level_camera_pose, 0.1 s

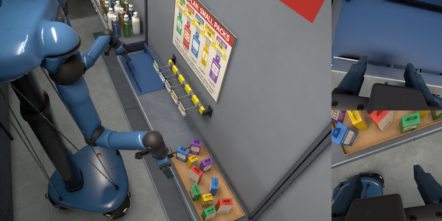R 50 1001 543, 28 96 7, 25 0 -97, 94. L -217 1098 1426, 47 86 20, 39 0 -92, 69. Base. Camera 1988, 3 76 65, 100 -4 0
R512750386528596507525500403094 L446774607547586520539500408069 B500500500

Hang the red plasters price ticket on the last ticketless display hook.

L440778618547586520539500408069
